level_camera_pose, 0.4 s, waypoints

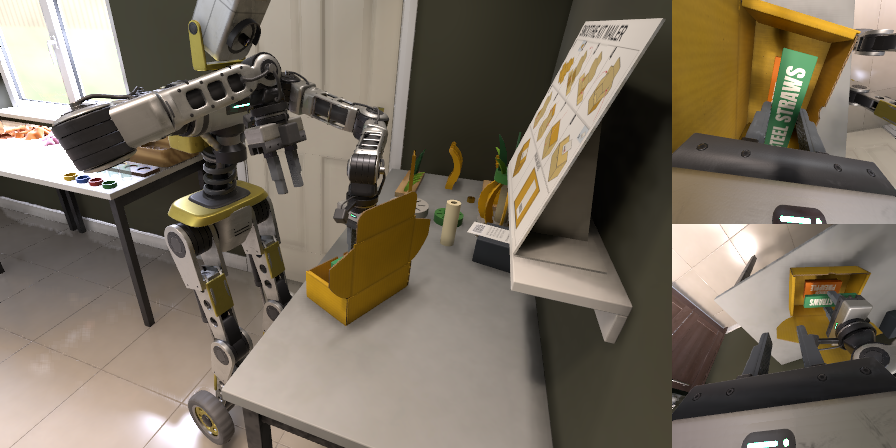R -86 284 696, 24 96 -16, 57 0 82, 36. L 63 478 753, 0 100 0, -68 0 73, 35. Base. Camera 1407, 1 47 88, 100 -2 0
R479571424524596484557500582036 L516619438500600500432500573035 B500500500

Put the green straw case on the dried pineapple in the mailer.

L516626438500600500433500574032
